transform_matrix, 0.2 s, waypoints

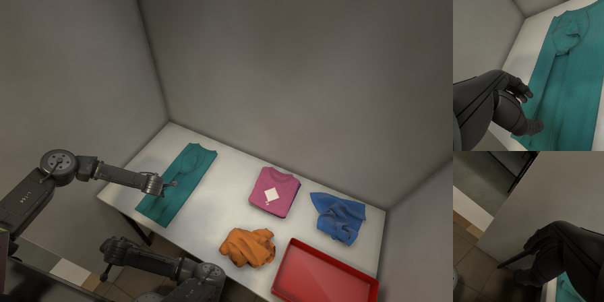R 249 116 114, 0 0 -100, 21 98 0, 35, tips 13 16 104, 17 63 106, 3 63 105, -11 64 103, -24 65 91. L 548 77 120, -7 -7 -99, -73 -68 10, 39, tips 12 -14 105, 18 -65 105, 3 -65 105, -11 -66 102, -23 -67 92. Base. Camera 146 -378 1069, 59 21 -78, 33 -95 -1
right matrix: -0.977 0.212 0.002 0.249 0.212 0.977 0.003 0.116 -0.002 0.003 -1.000 0.114; gripper: 0.035; thumb: 0.013 0.016 0.104; index: 0.017 0.063 0.106; middle: 0.003 0.063 0.105; ring: -0.011 0.064 0.103; little: -0.024 0.065 0.091
left matrix: 0.681 -0.729 -0.074 0.548 -0.732 -0.678 -0.068 0.077 0.000 0.100 -0.995 0.120; gripper: 0.039; thumb: 0.012 -0.014 0.105; index: 0.018 -0.065 0.105; middle: 0.003 -0.065 0.105; ring: -0.011 -0.066 0.102; little: -0.023 -0.067 0.092
base: 0.000 0.000 0.000

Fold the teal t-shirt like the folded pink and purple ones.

right matrix: -0.977 0.212 0.000 0.251 0.212 0.977 0.003 0.116 0.001 0.003 -1.000 0.114; gripper: 0.034; thumb: 0.013 0.015 0.104; little: -0.023 0.065 0.091
left matrix: 0.681 -0.728 -0.075 0.549 -0.732 -0.678 -0.068 0.076 -0.001 0.101 -0.995 0.119; index: 0.017 -0.064 0.105; middle: 0.004 -0.065 0.105; ring: -0.011 -0.065 0.102
base: -0.030 -0.003 0.019
